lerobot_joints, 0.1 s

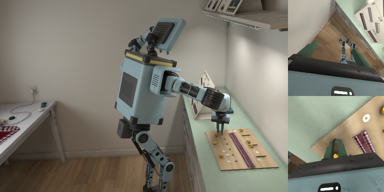R joints 92 84 -104 121 -108 65 5, 323 -416 826, -1 1 -100, 60 -80 -1, 15. L joints 148 62 -92 107 118 -115 51, 379 338 1249, 0 0 -100, 0 -100 0, 110. Torso joints 462. Base. Camera -671 -1416 1670, 39 84 -37, 89 -45 -10
{"right_j1.pos": 91.6, "right_j2.pos": 84.1, "right_j3.pos": -103.5, "right_j4.pos": 121.5, "right_j5.pos": -108.5, "right_j6.pos": 64.6, "right_j7.pos": 5.1, "right_grip.pos": 14, "left_j1.pos": 148.4, "left_j2.pos": 62.0, "left_j3.pos": -91.7, "left_j4.pos": 106.8, "left_j5.pos": 118.3, "left_j6.pos": -115.0, "left_j7.pos": 50.8, "left_grip.pos": 100, "t1.pos": 461.7, "forward.pos": 0.0, "left.pos": 0.0, "turn_left.pos": 0.0}

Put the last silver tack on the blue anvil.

{"right_j1.pos": 91.6, "right_j2.pos": 84.1, "right_j3.pos": -103.5, "right_j4.pos": 121.5, "right_j5.pos": -108.4, "right_j6.pos": 64.6, "right_j7.pos": 5.1, "right_grip.pos": 3, "left_j1.pos": 148.4, "left_j2.pos": 62.0, "left_j3.pos": -91.7, "left_j4.pos": 106.8, "left_j5.pos": 118.3, "left_j6.pos": -115.0, "left_j7.pos": 50.8, "left_grip.pos": 100, "t1.pos": 461.7, "forward.pos": 0.1, "left.pos": 0.2, "turn_left.pos": 0.0}
